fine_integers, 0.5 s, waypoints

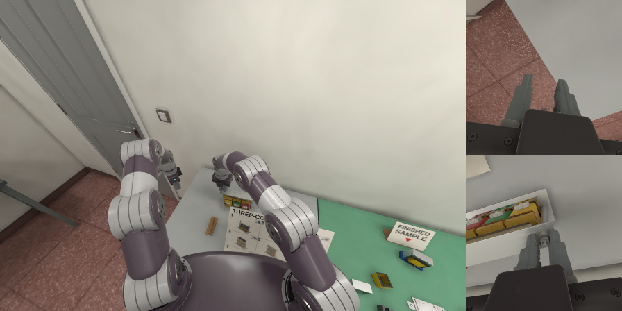R 496 92 156, -1 0 -100, 28 96 0, 16. L 494 352 171, 0 0 -100, -82 -57 0, 31. Base. Camera 25 8 905, 70 4 -71, 6 -100 0
49576,9219,15644,-4493,-31037,59,1609,49415,35241,17055,-27800,14616,-8,3074,0,0,0

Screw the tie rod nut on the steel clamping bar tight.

49530,9257,15639,-4472,-31074,-12,9,49411,35245,17057,-27800,14615,-10,3074,13,4,0
